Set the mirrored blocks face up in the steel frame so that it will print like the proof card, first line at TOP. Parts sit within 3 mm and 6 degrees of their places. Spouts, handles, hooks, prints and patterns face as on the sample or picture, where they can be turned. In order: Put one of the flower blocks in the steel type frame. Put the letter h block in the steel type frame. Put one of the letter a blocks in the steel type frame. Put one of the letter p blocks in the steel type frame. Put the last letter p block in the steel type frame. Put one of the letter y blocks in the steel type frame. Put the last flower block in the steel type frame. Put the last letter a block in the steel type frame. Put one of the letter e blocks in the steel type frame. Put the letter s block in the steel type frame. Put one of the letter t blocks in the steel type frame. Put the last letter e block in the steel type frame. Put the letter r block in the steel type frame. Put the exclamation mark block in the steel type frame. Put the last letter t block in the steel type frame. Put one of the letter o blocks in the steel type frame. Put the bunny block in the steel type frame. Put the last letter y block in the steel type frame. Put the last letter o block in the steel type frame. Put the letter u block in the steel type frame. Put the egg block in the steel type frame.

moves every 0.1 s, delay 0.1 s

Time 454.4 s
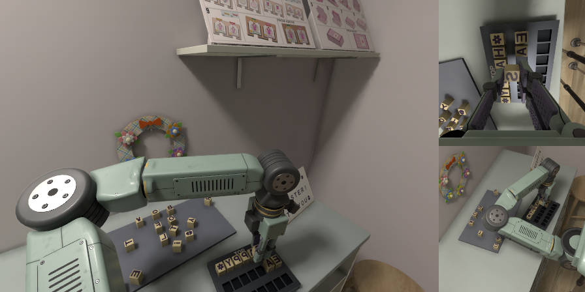C524 R526608330496600507537508407023e439550309

R504508493e501506504
hold
hold
hold
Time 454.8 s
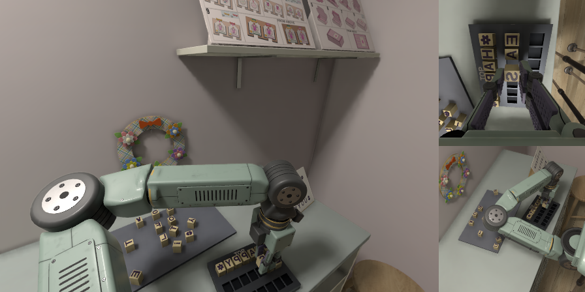C524 R528611327497600507541508409023e440554311

R501506501
R501511500
R500513500
R500512500
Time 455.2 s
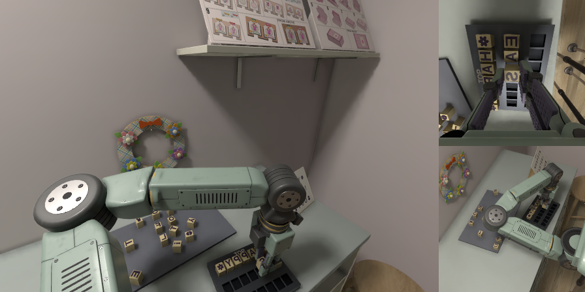C524 R528614328497600507541508409023e440555311

R500510500
R500509501499500499500
R499507501496500498500
R499506502494500497500
